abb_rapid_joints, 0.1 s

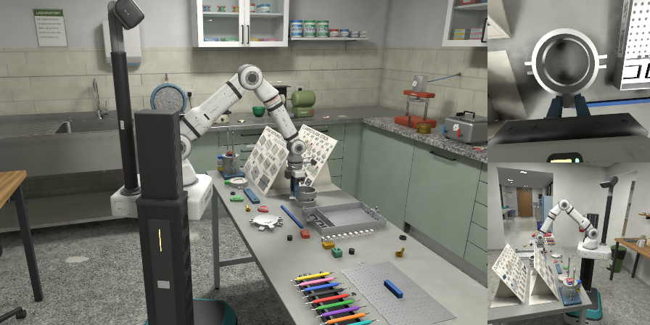R joints 70 44 107 0 29 -2, 242 -488 63, 0 0 -100, -92 -39 0, 22. Torso joints 558. Base. Camera -1371 -449 713, 95 11 -30, 12 -99 0
MoveAbsJ [69.5,43.8,106.8,-0.2,29.2,-2.4], vmax, fine, tool0;
g_MoveTo 21.6;
Set_torso [557.5];
Set_base [0.0,0.0,0.0];

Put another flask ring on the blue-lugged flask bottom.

MoveAbsJ [69.6,38.7,109.2,-0.2,31.7,-2.5], vmax, fine, tool0;
g_MoveTo 0.1;
Set_base [0.1,0.0,0.0];
